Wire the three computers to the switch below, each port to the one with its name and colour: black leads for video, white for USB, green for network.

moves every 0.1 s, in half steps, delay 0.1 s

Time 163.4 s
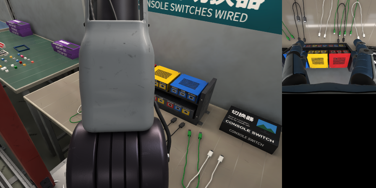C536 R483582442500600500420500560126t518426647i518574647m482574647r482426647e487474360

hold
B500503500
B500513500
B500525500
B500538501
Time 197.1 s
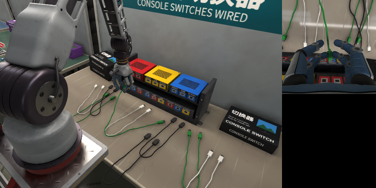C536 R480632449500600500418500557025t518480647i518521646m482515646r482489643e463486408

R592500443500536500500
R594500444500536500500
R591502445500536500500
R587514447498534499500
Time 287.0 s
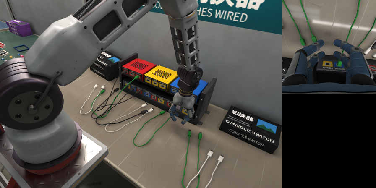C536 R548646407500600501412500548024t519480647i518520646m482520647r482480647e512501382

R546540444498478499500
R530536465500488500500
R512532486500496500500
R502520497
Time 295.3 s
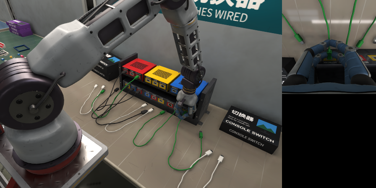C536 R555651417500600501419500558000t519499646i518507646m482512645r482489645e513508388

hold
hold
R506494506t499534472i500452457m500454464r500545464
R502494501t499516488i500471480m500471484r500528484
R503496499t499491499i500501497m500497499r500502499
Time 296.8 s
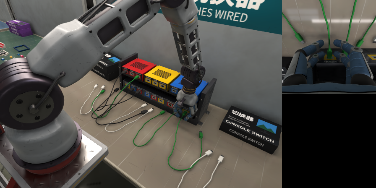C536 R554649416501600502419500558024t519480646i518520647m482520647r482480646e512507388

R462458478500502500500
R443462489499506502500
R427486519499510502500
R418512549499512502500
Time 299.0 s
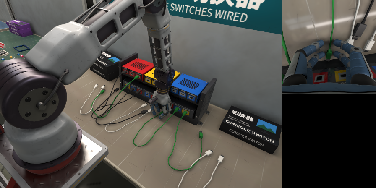C536 R527663434500600500431500572024t519480646i518520647m482520647r482480646e501515406

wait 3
R500504500t500503500i500497500m500497500r500503500
Rt500505500i500495500m500495500r500505500
hold
Rt500505500i500495500m500495500r500505500
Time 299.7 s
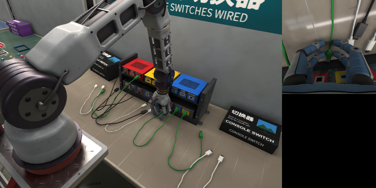C536 R527664434500600500431500573019t519483646i518518646m482518647r482482646e501515406

Rt500505500i500495500m500495500r500505500
Rt500505500i500495500m500495500
Rt500505500i500495500m500499500r500499500
Rt500505500i500495500r500499500
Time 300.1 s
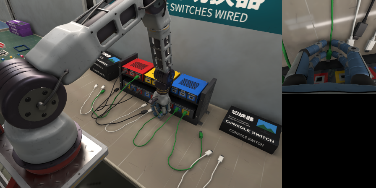C536 R527664434500600500431500573008t519489646i518512647m482514647r482485647e501515406

Rt500505500i500495500r500500499
Rt500505500i500495500m500501500
Rt500505500i500494500
Rt500506500r500500501
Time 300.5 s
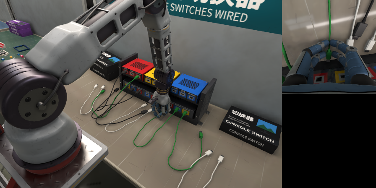C536 R527664434500600500431500573000t519494647i518509647m482514647r482484646e501515406

Ri500493499
Rt500510495i500486493m500488495r500510496
Rt500526483i500463476m500465480r500534481
Rt500538470i500449455m500451462r500548463
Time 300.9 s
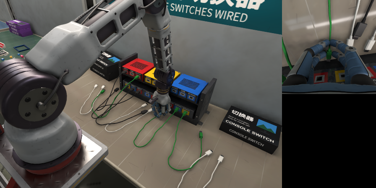C536 R527664434499600500431500573000t519496648i518509648m482514646r482485647e501515406

Rt500541465i500446447m500449455r500551456
Rt500539467i500449449m500450456
hold
hold
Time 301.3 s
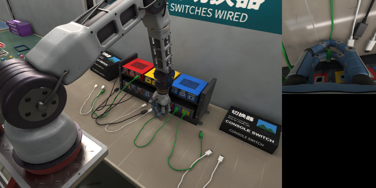C536 R527664434500600500431500573000t519498646i518506646m482510645r482487645e501515406

Ri500448450
R499500497
R494486494
R493464488
R494436480i500448449
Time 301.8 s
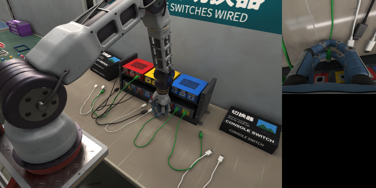C536 R527663433500600500431500573000t519498646i518507647m482510645r482487645e501514406

R498420470500496500500
R515414462501492498500r500550457
R537418458499488497500
R553426451498486499500
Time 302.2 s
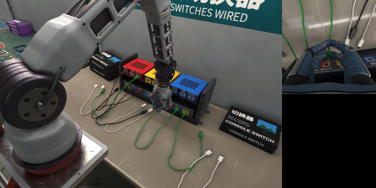C536 R527647427501600501429500571000t519498646i518507646m482510645r482487645e498500398

R562432450498484499500
R566434450498484499500
R567436453498484499500
R563446458499484497500
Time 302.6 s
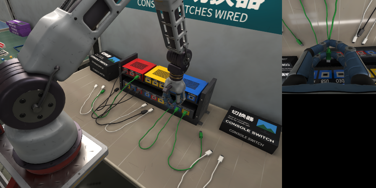C536 R540632416502600500422501562000t519498646i518507646m482510645r482487645e499489385

R558460466499486497500
R541490489
R522516507500498500500
R508518510
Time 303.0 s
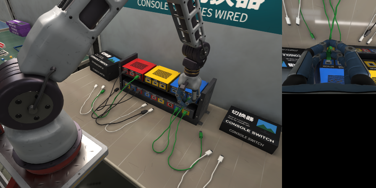C536 R552623409503600500416502555000t519498646i518507646m482510645r482487645e502487378

hold
hold
hold
hold
hold
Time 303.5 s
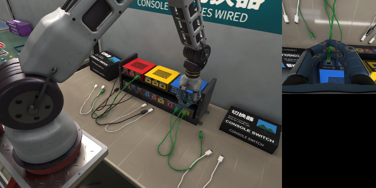C536 R553626411503600500416502554000t519498646i518507646m482510645r482487645e503489379

hold
R502502504
R503502509500502500500
R503502509
R503500507
R504500505
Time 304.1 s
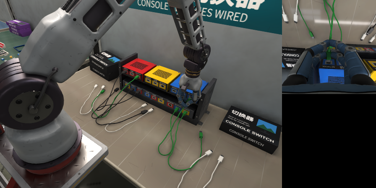C536 R554626412503600500417502555000t519498646i518507646m482510645r482487645e503489380

R506500506
R506500506
R504500505
hold
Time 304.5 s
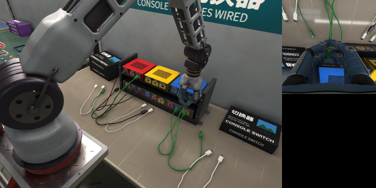C536 R555626413503600500417502555000t519498646i518507646m482510645r482487645e504490380

hold
hold
R501498503
R504496505
R506496506
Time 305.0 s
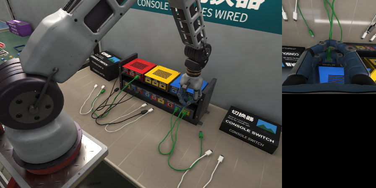C536 R555626414503600500417502555000t519498646i518507646m482510645r482487645e504490381

R506496509
R506498509
R506498509
R506498509
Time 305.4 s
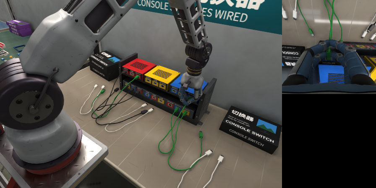C536 R556626415502600500417502555000t519498646i518507646m482510645r482487645e504491381

R507498507
R510496511m500451457
R511496512
R511496512
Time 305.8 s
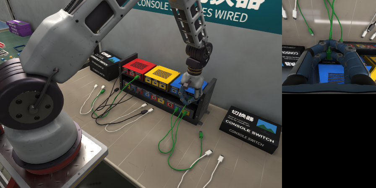C536 R556626416502600499417502555000t519498646i518507646m482510645r482487645e504492382

hold
hold
R506496506t500534472i500451456m500454463r500547463
R502496501t500516487i500471480m500471483r500530483
R502496501t500491498i500501497m500498498r500504498
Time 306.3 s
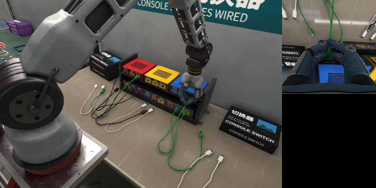C536 R556626416502600500417502555000t519498646i518507646m482510645r482487645e504492382

R502498501t500483501i500513500m500509501r500494501
R502498501t500483502i500515502m500510502r500493501
Rt500490502m500510502r500493501
Ri500505501m500504501r500497501
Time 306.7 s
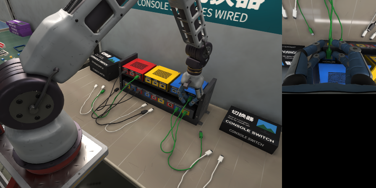C536 R556625416503600500417502555021t519481647i518517646m482519646r482481646e504491381

hold
Rm500499500r500501500
hold
hold
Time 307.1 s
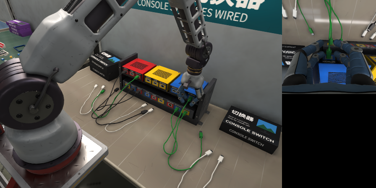C536 R556625416503600500417502555025t519479647i518520647m482521647r482479647e504491381

hold
hold
hold
hold
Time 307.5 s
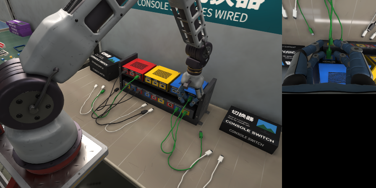C536 R556625416503600500417502555025t519479647i518520647m482521647r482479647e504491381

R492484490
R483470479
R464462474500502500500
R447468479499506502500
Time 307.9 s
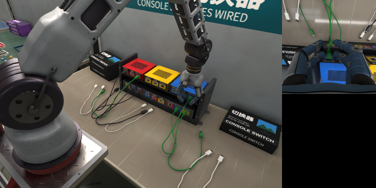C536 R554621413503600500417502555025t519479647i518520647m482520647r482479647e502488379

R430496502499510502500
R421532529501514503500
R418550544501516503500
R418552544500516500500
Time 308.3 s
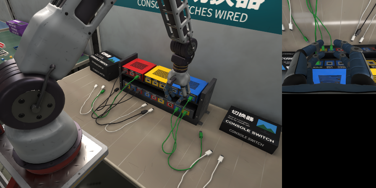C536 R538623415502600500422501562025t519479647i518520647m482520647r482479647e495482381

R418552544500514500500
R418550544501514503500
R418550544501516503500
R418550544501516503500
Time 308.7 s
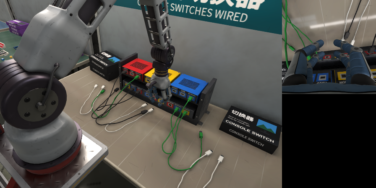C536 R522633424501600500428501570025t519479647i518520647m482520647r482479647e490487392

R419552543502516501500
R425554542502514501500
R444566530501510503500
R467576517499506502500
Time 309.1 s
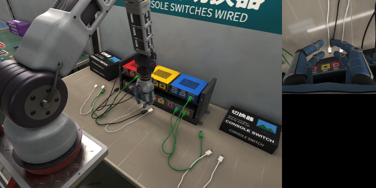C536 R503646434500600500438500578025t519479647i518520647m482520647r482479647e484494405

R486566507500504500500
R495544504
R500522500
hold
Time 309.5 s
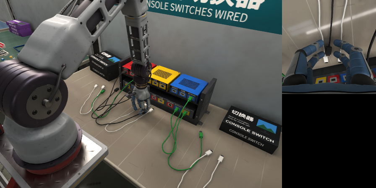C536 R500658436500600499440500580025t519479647i518520647m482520647r482479647e485505412

hold
hold
hold
R500506500500504500500t500499500i500502500m500501500r500499500
R500512500500508500500
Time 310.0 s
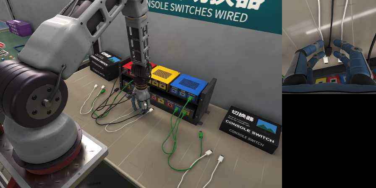C536 R501659436500600500440500580025t519479647i518520647m482521647r482479647e485506413

R501518503500510500500i500501500
R498520503500508500500
R493514510
R490506515500502500500
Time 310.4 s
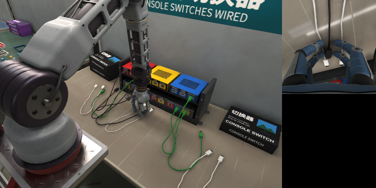C536 R500662436500600500445500583027t519478647i518521647m482521647r482479647e486509414

R491508513
R496514507
hold
R500504500
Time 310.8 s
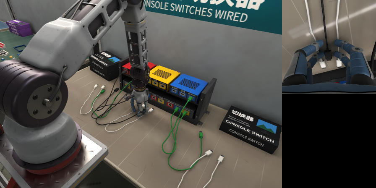C536 R499664439500600500445500584027t519478647i518521646m482521647r482478647e485511416

hold
hold
hold
Rm500483497r500499500
Rm500478491
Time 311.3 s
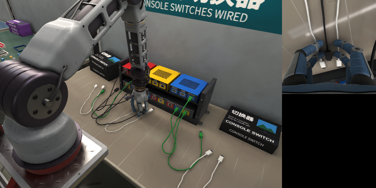C536 R499664439500600500445500584027t519478647i518521646m482521647r482478647e485511416

Rm500478491
Rm500479488r500515499
Rm500480488r500520496
Rm500480488
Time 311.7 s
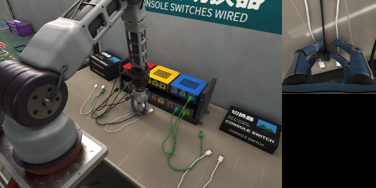C536 R499664439500600500445500584026t519478647i518521646m482506642r482475647e484511416

Ri500501500
hold
hold
R498486499
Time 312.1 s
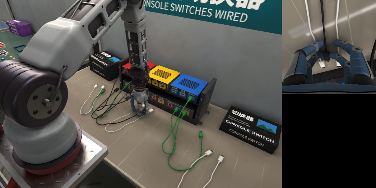C536 R499664439500600500445501584027t519478647i518521646m482506642r482475648e484511416

R500466493502502501500
R504450469502510501500
R507450442500522500500
R508468422500530500500
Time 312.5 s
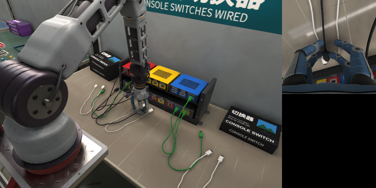C536 R499658436500600500448500586027t519478647i518522646m482505642r482474649e484505413

R509490410500534500500
R509500403499536502500
R509502403499536502500
R510502404500536500500
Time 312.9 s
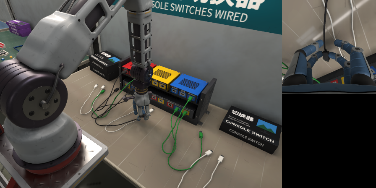C536 R501653417500600500471500596027t519478647i518522646m482505642r482474649e490498404

R509502403500536500500
R507504402500536500500
R507510409500534500500
R505530441500522500500
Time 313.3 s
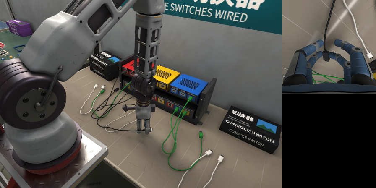C536 R503654396500600500498500600027t519478647i518522646m482505642r482474649e500497394

R502548475499510502500
R500546493
R501528498
R501514503
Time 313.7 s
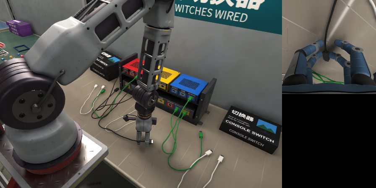C536 R503662387499600500509500600027t519478647i518522646m482505642r482474649e508505391

R499504502
hold
hold
Rm500514502r500502496
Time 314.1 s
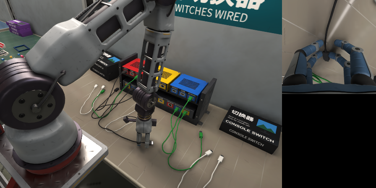C536 R503664388500600500509500600027t519478647i518522646m482505642r482474649e509507392

Rm500513501r500499497
Rm500512500r500497497
Rm500515500r500499498
Rm500511503r500501500
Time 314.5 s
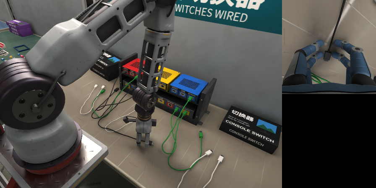C536 R503664388499600500509500600027t519478647i518522646m482516642r482474646e509507392

Rm500506503r500502501
Rm500500503
Rr500501501
hold
hold
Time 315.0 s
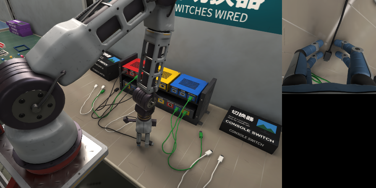C536 R503664388499600500509500600027t519478647i518522646m482525646r482475646e509507392

R500480500t500497499i500503500
R501462506500498500500t500494500i500506500m500503500r500497500
R501454524500488500500t500493500i500507500m500504500r500496500
R500458548500476500500
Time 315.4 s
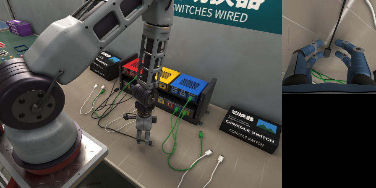C536 R503658389499600500507500600035t519474647i518525646m482526646r482474647e507503391

R498474561500468500500
R498494565500466500500
R499502567500464500500
R499502567500464500500
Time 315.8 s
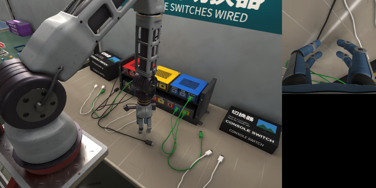C536 R503654402500600500483500599042t519471647i518529647m482529646r482471647e498497396

R498502568500464500500
R497502567502466501500
R497500567502466501500
R498500568500464500500
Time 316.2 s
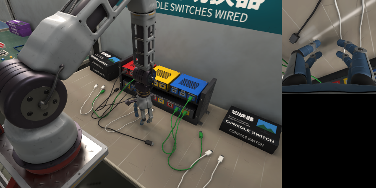C536 R503654417500600500458500591042t519471647i518529647m482529646r482471647e492499403

R498502568500464500500
R499502567500464500500
R499500567500466500500
R499502567503466499500
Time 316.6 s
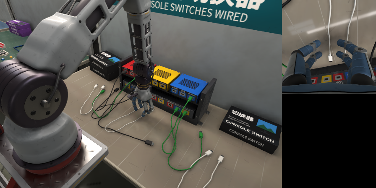C536 R503654432500600499434500576042t519471647i518529647m482529646r482471647e487501409

R499504567503466499500
R501508560500470500500
R506516545500482500500
R513522528
